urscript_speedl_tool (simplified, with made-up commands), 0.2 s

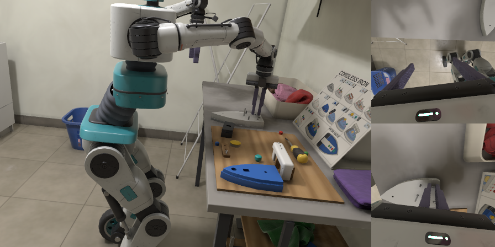R 349 404 1264, 0 100 1, 97 0 -25, 14. L 63 240 1530, 0 100 0, 14 0 -99, 128. Base. Camera 451, 4 36 93, 100 -10 0

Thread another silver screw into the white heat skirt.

right: speedl(in_tool([-0.003, 0.000, 0.000, 0.03, -0.03, -1.43]), a=5)
right: rq_move(210)
left: speedl(in_tool([0.000, 0.000, 0.000, 0.00, 0.00, 0.00]), a=5)
left: rq_move(0)
set_base([0.000, 0.000, 0.00])
